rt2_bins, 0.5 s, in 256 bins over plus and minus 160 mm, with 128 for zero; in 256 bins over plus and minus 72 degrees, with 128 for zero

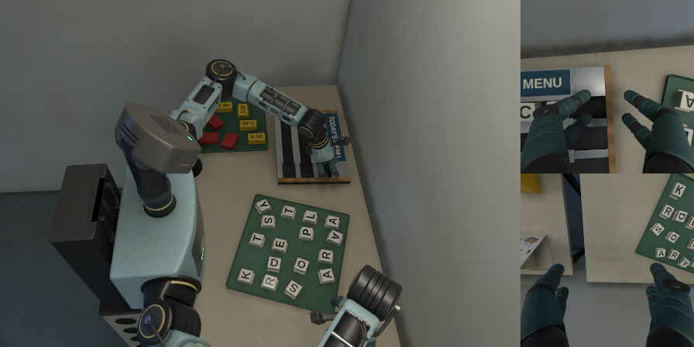R 427 -262 302, 0 0 -100, 0 100 0, 112, tips 19 -66 131, 19 66 131, -19 66 131, -19 -66 131. L 527 329 81, 37 -4 -93, -12 -99 0, 43, tips 19 30 131, 19 -30 131, -19 -30 131, -19 30 131. Base. Camera 225 -491 1162, 5 60 -80, 100 -8 0

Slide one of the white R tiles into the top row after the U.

0 128 128 128 128 128 128 0 128 128 128 128 128 128 128 128 128 128 128 128 115 41 128 129 128 122 156 128 128 128 128 128 128 128 128 128 128 128 128 128 128 128
